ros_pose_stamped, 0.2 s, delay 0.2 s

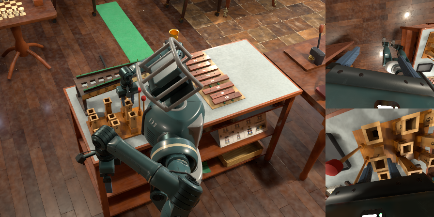R 226 -407 177, 0 0 -100, 95 31 0, 41. L 292 297 511, 0 0 -100, 0 -100 0, 110. Base. Camera 194 1023 1577, -8 -70 -71, -100 9 2
right_pose: {position: {x: 0.2264, y: -0.4070, z: 0.1770}, orientation: {x: 0.586, y: 0.810, z: 0.000, w: 0.001}}
right_gripper: {position: 0.0410}
left_pose: {position: {x: 0.2921, y: 0.2966, z: 0.5112}, orientation: {x: -1.000, y: 0.001, z: 0.000, w: 0.000}}
left_gripper: {position: 0.1100}
base: {forward: 0.0000, left: 0.0000, turn_left: 0.000}

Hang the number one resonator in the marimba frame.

right_pose: {position: {x: 0.2265, y: -0.4072, z: 0.2533}, orientation: {x: 0.601, y: 0.799, z: 0.001, w: 0.002}}
right_gripper: {position: 0.0328}
base: {forward: -0.0003, left: 0.0000, turn_left: 0.000}
